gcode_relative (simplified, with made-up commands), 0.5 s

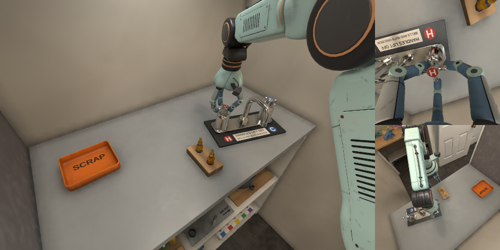R 487 -216 110, 1 0 -100, 87 49 0, 40, tips 0 -28 146, 24 14 146, -24 14 146. Base. Camera 122 237 490, 60 -48 -64, -59 -80 5

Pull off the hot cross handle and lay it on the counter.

G91 G1 X4.3 Y13.5 Z32.9 A0.2 B0.3 C0.0 S24.9
